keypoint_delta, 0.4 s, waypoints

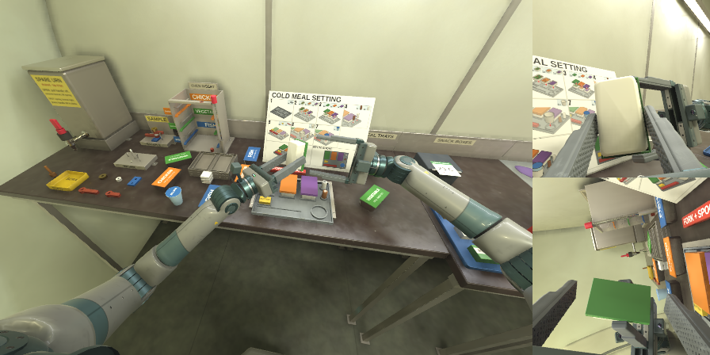R 167 383 537, -96 -1 28, -11 94 -33, 112. L 93 379 520, 82 -19 54, 50 -24 -83, 59. Base. Camera 544, 0 67 74, 100 0 0

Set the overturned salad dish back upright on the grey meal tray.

R448493495500503506501503503 L500499500498502506503499496 B500500500
